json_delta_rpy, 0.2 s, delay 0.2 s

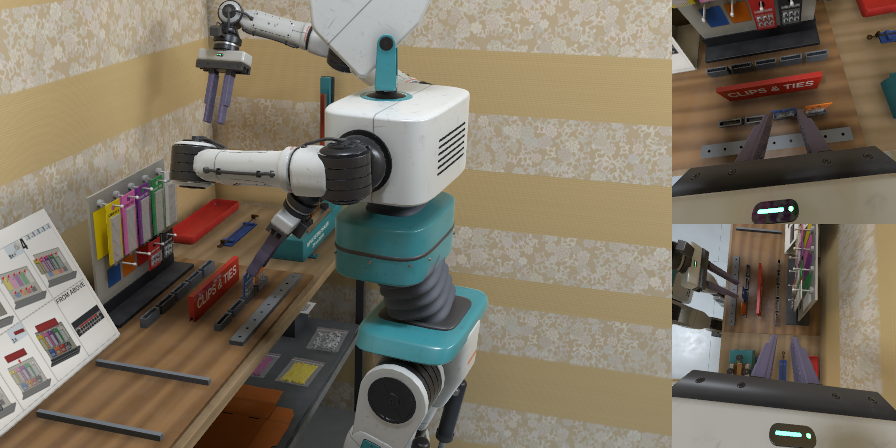R 598 -206 1166, -2 41 -91, 100 3 0, 26. L 368 -3 896, 54 7 -84, 13 -99 0, 48. Base. Camera -508 1488 1623, 39 -85 -34, -91 -42 1

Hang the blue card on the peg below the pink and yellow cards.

{"left": {"position": {"x": 0.9, "y": 0.1, "z": -15.3}}}
